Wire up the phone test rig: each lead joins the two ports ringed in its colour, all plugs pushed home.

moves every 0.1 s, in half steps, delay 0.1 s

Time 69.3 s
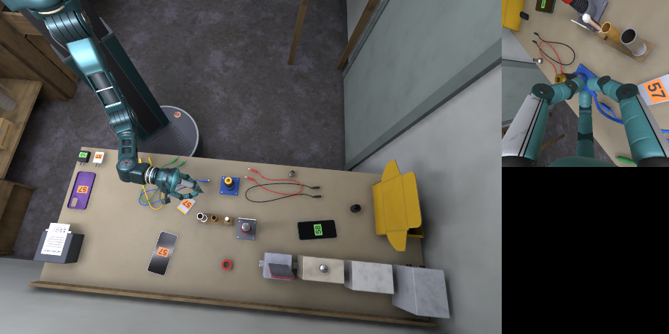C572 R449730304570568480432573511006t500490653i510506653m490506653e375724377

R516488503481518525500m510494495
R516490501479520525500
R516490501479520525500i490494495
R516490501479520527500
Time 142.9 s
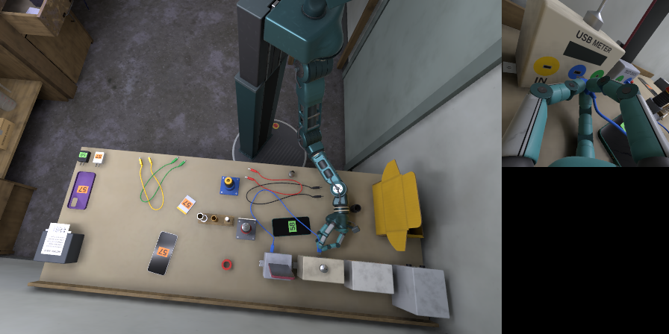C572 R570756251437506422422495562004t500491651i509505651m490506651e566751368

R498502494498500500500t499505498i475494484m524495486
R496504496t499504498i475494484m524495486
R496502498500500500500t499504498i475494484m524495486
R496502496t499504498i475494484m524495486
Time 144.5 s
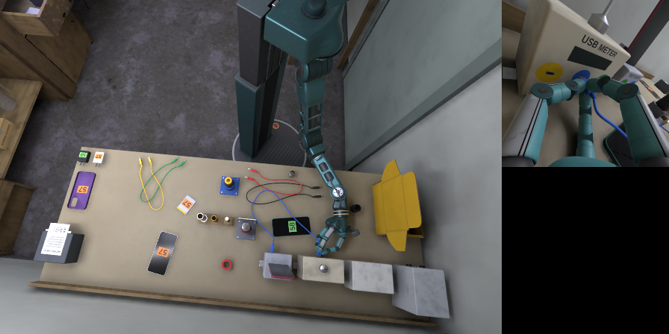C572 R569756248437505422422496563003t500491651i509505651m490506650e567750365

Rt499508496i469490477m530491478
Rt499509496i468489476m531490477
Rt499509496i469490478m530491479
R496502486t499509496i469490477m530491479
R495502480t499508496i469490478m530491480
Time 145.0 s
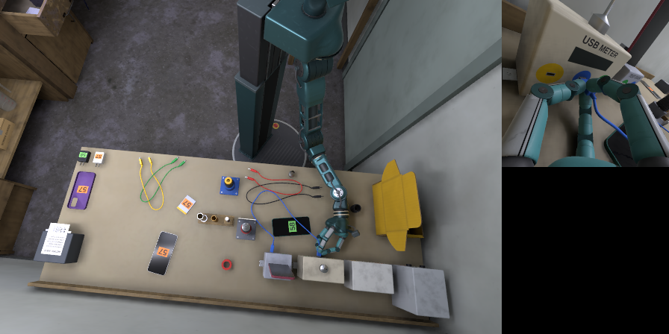C572 R569756248437505422422496563003t500492650i509505650m491505650e567750364

R493502478t499507496i470491478m529492480
R493502480t500516489i476486482m524486483
hold
hold
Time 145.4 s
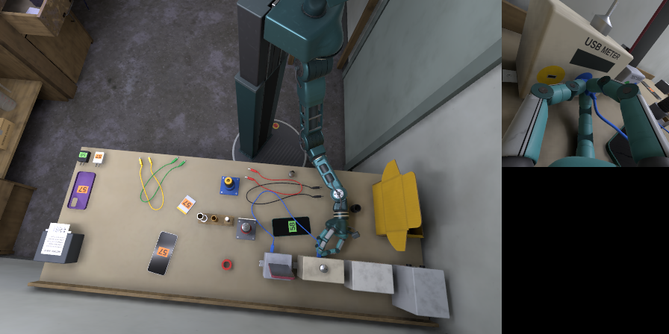C572 R569756247437505423422495563002t500493650i509505650m491505650e567749363

Rt500516490i473485480m527485480
Rt500517489i472484477m528484477
R493500484i471484477m529484477
R493500482
Rt500517489m528484478
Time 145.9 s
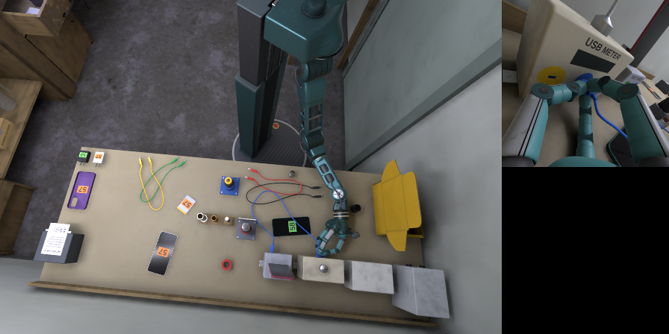C572 R569756246437506422422495563001t500494649i509505650m490506650e567749363

hold
hold
R496500492500500500500i473484479m527484479
R498502500t500511493i479488486m521488486
R498502500t500504498i492496496m508496496
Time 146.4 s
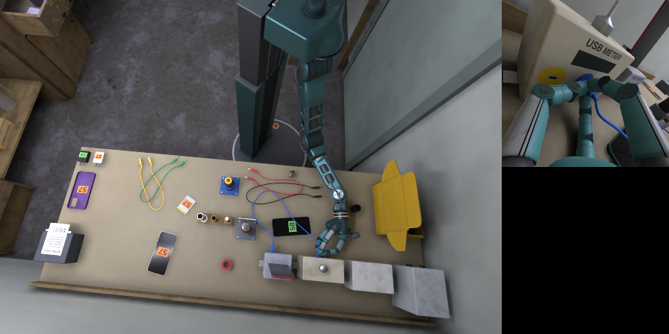C572 R569756246437506422422495563001t500495648i509505650m490506650e568749363

Rt500499500i500500499m499500500
Ri501500500
Rt500499499i501501499m499501499
Rt500498499i501501499m498501499
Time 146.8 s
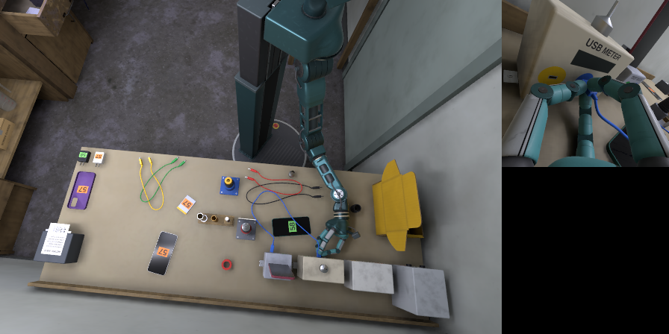C572 R569756246437505422422495563005t500493649i510506651m489506651e567749363

Rt500493501i505503500m494503500
Rt500490503i507504502m492505501
Rt500490503m490506502
R496506502m490506502
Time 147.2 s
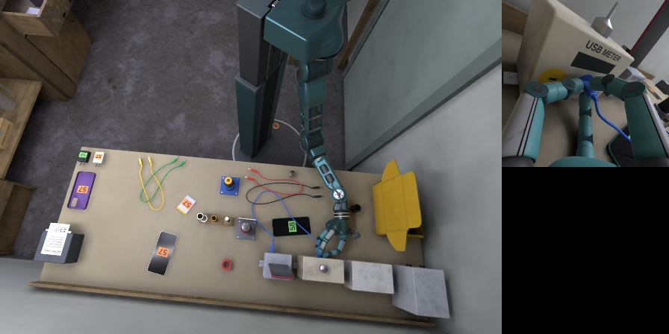C572 R569756246437506422422495563014t500486650i514508651m487507650e568749363

Rt500493503m489506503
R500508506504502498500t500492503m489506502
R504506512508502496500t500491504m489506502
R515506520512500492500t500491503
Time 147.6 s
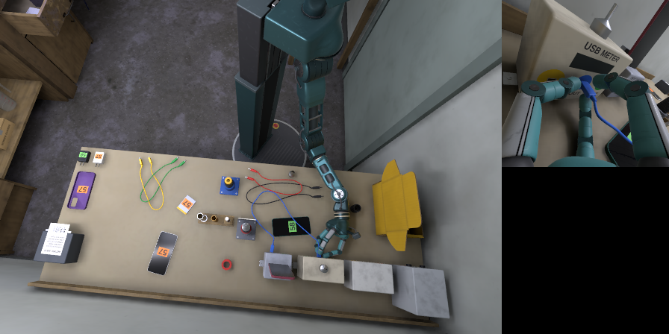C572 R569755246437507423423495563022t500483651i518510652m483510652e568749363

R523504529516500485500t500493502m492504501
R529502537519500481500t500499500
R535498543523500479500t500503499m497502500
R535494543525500479500t500504499m502499500
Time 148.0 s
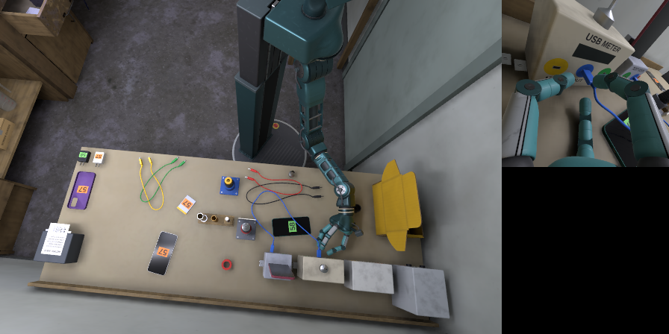C572 R573756252438522425422495563034t500475653i518510652m475515653e568750366

R535494541525500479500m507496499
R529494533521500483500
R525492527518500485500t500496500i505503500m501499500
R519486519t500490500i510506500m494504500
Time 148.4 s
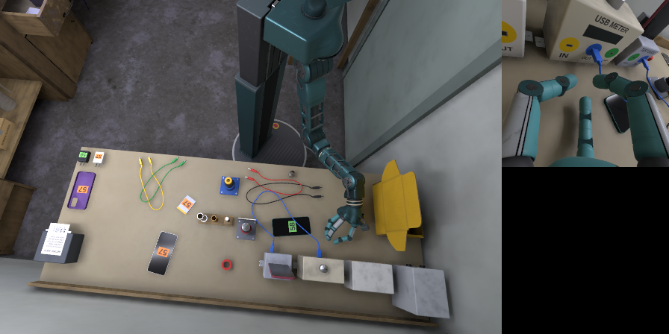C572 R581756261443543430421495562028t500478652i518510652m479512652e570750367

R515478516504500494500t500486500i513508500m488507500
R519474519506498488500t500487500i512507500m489506500
R527476525509494478500
R531482527511492470500t500497500
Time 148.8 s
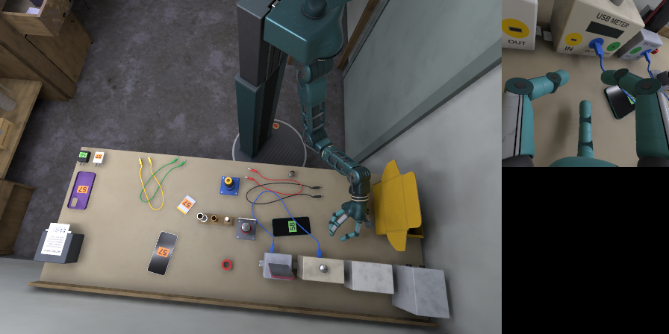C572 R585752265447552433421498561054t500464653i530517652m470517653e572750367

R529486527513492466500
R527488523515492465500
R525490521515490465500
R525492521513490466500
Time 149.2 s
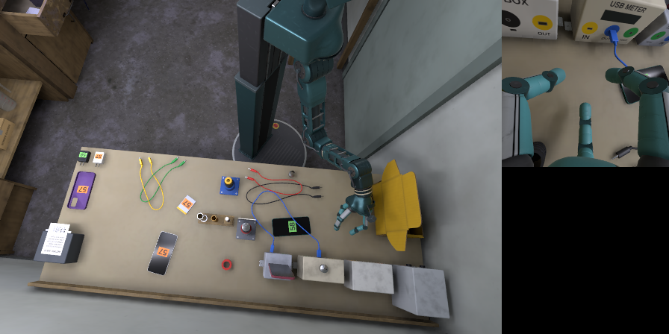C572 R592749271466569436418512556061t500461653i534519652m467519653e571749366

R523492519513492466500
R523492519515492465500
R523492519515490465500
R523494519513490466500
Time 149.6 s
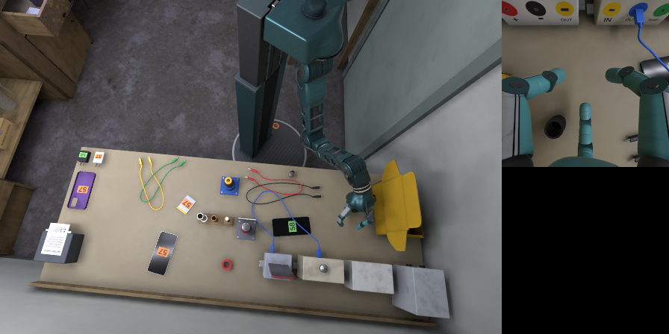C572 R598748276489581442419527552061t500461653i534519652m467519653e569749364

R523494519513490464500
R523494519513492464500
R525494521515492465500
R527496523515490465500
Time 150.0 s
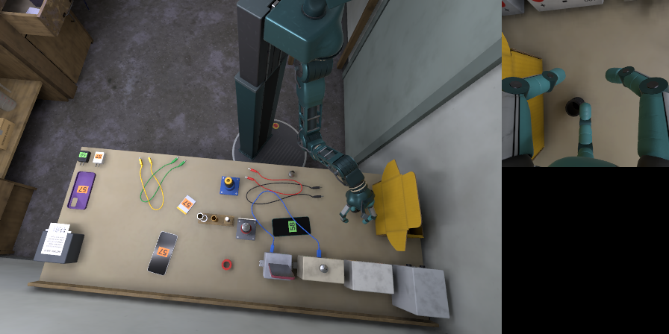C572 R603746280516585450425543550061t500461653i534520652m467519653e565749363

R531498525513490466500
R531500525511492470500
R529504523509494476500
R519516515505496484500
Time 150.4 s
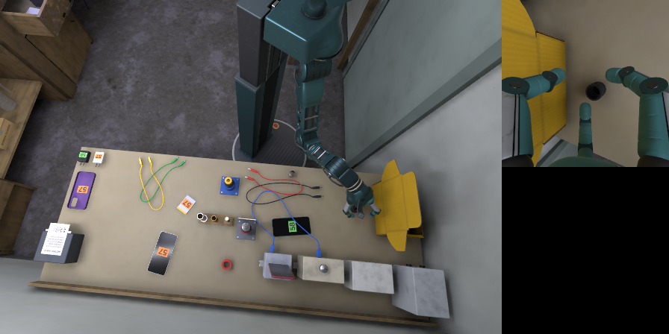C572 R610746286539583461434555550061t500461653i534520652m467519653e563751365

R508524506
R500518502
hold
hold
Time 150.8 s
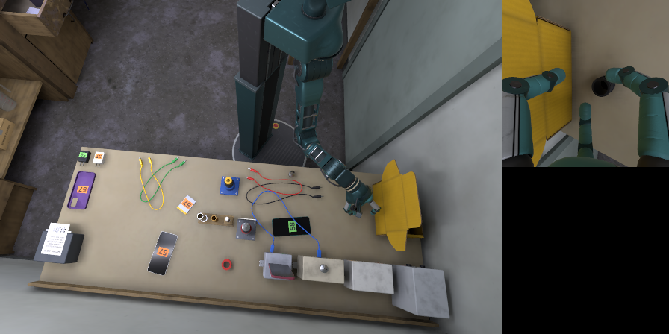C572 R613749288546581464437559551061t500461653i534520652m467519653e561752369

hold
R500510498
R500520498
R500530500
R500536500
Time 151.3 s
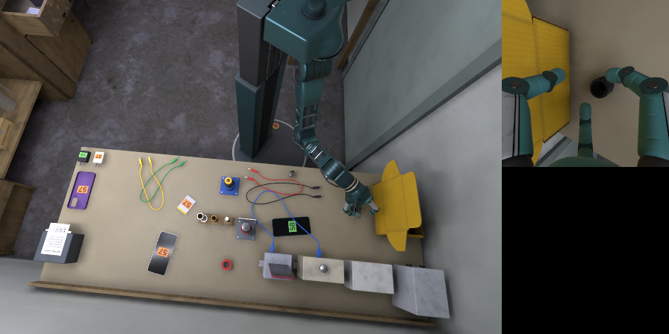C572 R613751288546581463437559551061t500461653i534520652m467519653e561753370

R500536500
R500534500
R500530502
R500522500
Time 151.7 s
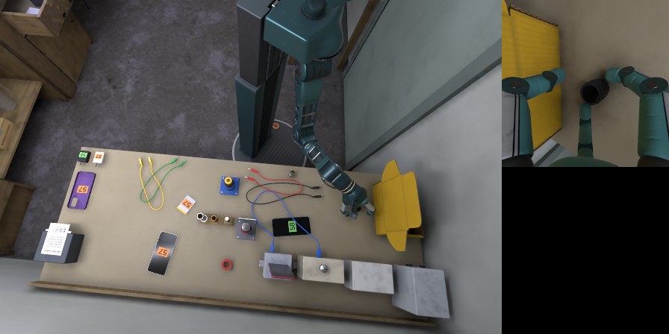C572 R613759288546581464437559551061t500461653i534520652m467519653e560754374

hold
R500502500
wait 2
Rt500506500i496497500m505497500
Rt500512500i491495500m510494500
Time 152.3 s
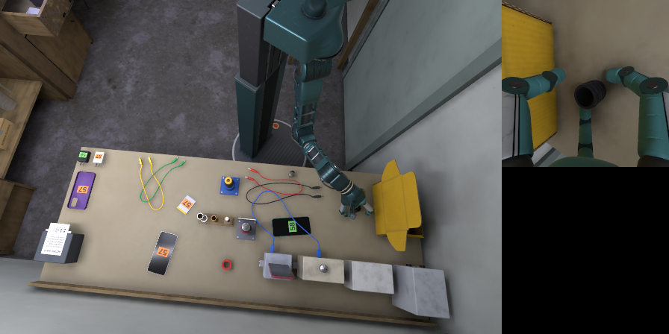C572 R613761288546581463437559551061t500461653i534519652m467519652e560754375

Rt500512500i490494500m510494500
Rt500508500i490494500m509495500
Rt500506500i496498500m505497500
R500500500m501499500
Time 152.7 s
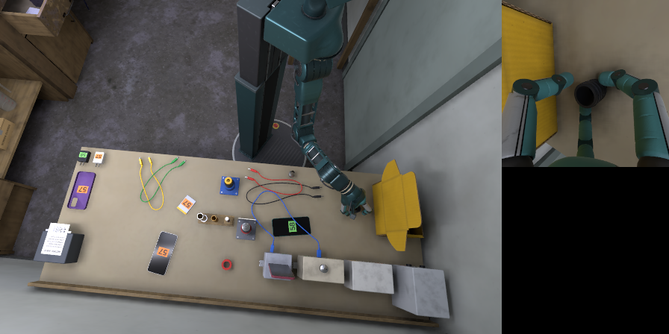C572 R613762288546581463437559551037t500474653i524514652m477513653e560754375

Rt500503499i496498498m504497498
Rt500504498i492495497m509495496
R500496500t500505497i490494496m510494495
R500490500
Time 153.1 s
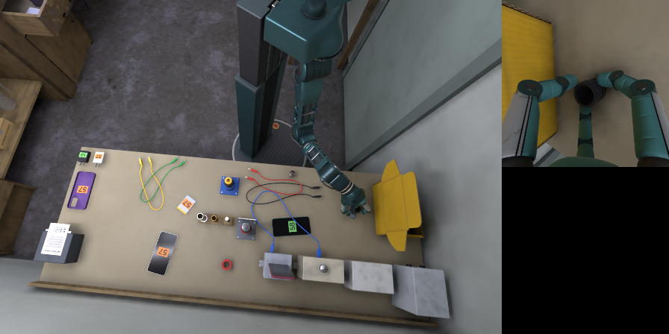C572 R613762288546581463437559551032t500479652i523513652m479512652e560754375

R500480500
R500474500
R500472500
R500474500
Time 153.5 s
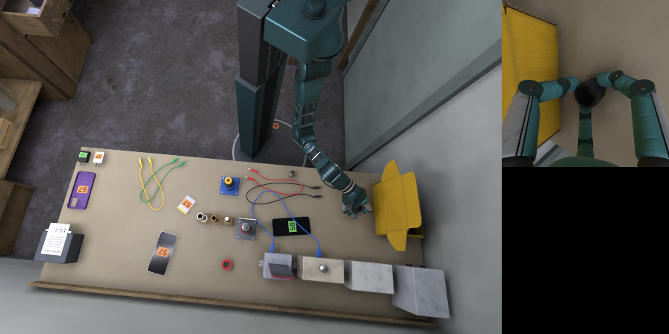C572 R613758288546581463437559551029t500482650i523513652m479512652e560754374

R500482500
R500492500
hold
hold
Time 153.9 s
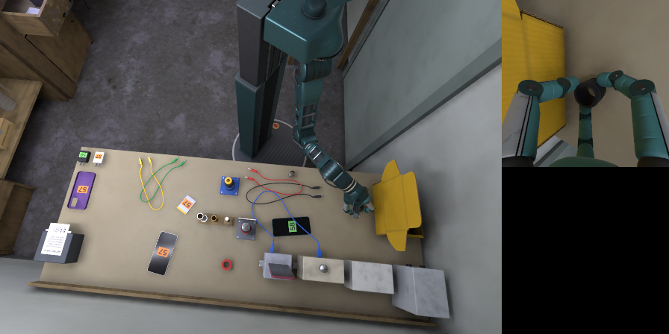C572 R613754288546581463437559551029t500482650i523513652m479512652e561753372

hold
R500490500
R500478498
R498460488
R495450472500502500500
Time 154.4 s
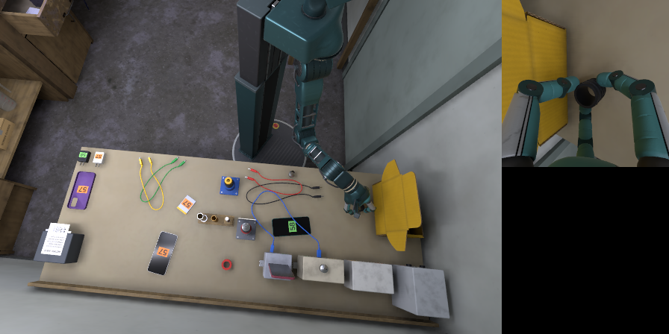C572 R613752288546581463437559550029t500482650i523513652m479512652e561753370

R490450446500506500500
R485458422502508500500
R481464411500510500500
R481468409500512500500
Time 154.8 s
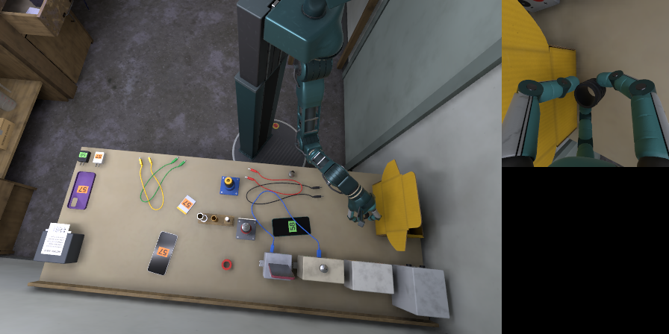C572 R611742277545581462439558553029t500482650i523513652m479512652e563747358

R481472409500512500500
R481472407498512500500
R481474407498512500500
R481474407498512500500
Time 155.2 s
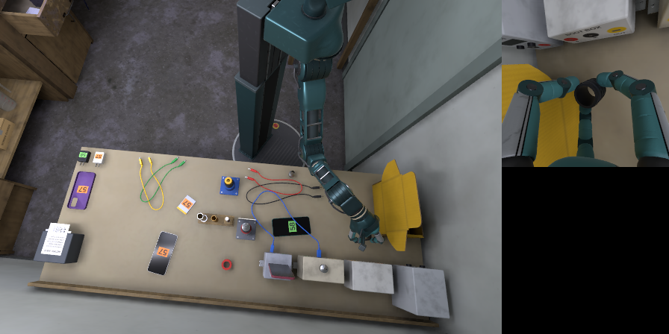C572 R607736257541581459443558558029t500482650i523513652m479512652e563737344

R481476409498512500500
R483480413498510500500
R485490426498508500500
R488502444
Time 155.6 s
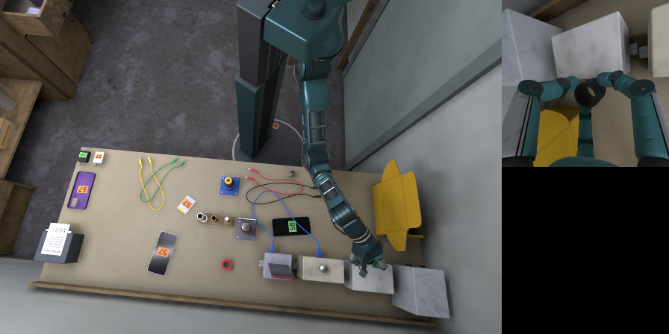C572 R603731237538581456448558562029t500482650i523513652m479512652e563725331

R493512468
R498516490
R500512500
hold
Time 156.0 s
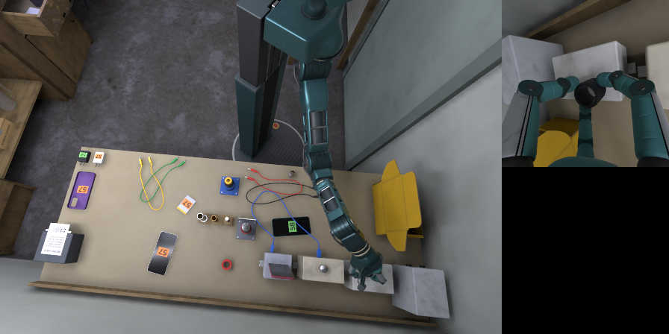C572 R601732229537581455449559563029t500482650i523513652m479512652e563719328

hold
R500510500
R500520500
R502524502
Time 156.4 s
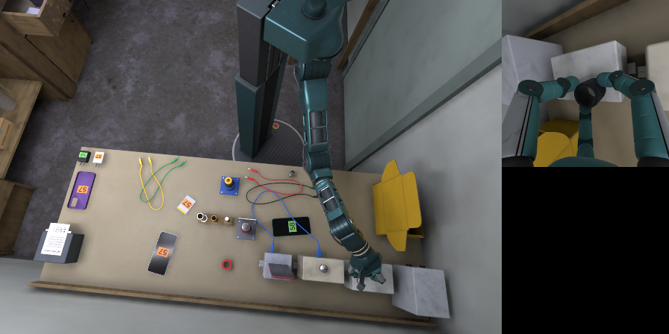C572 R601733229537581454449559563029t500482650i523513652m479512652e563720328

R502520502
R500516500
R500514500
hold
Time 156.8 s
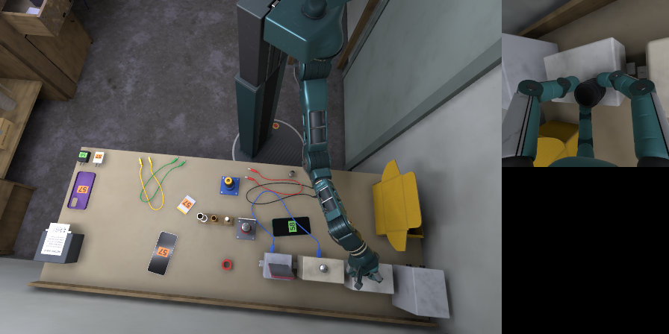C572 R602738229537581454449559563029t500482650i523513652m479512652e563721329

hold
hold
R500502500
R500504500i493496497m507497497
